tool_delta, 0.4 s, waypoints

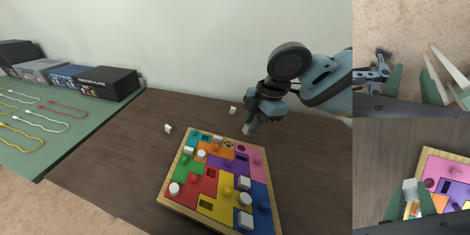R 250 283 284, 1 100 1, 10 1 -99, 23. L -504 266 -94, 1 100 0, -31 0 95, 31. Base. Head -3 40. Camera 379, 0 65 76, 100 0 0

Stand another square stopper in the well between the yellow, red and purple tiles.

R377586504499499542477 L500500500 B500500500 E500500
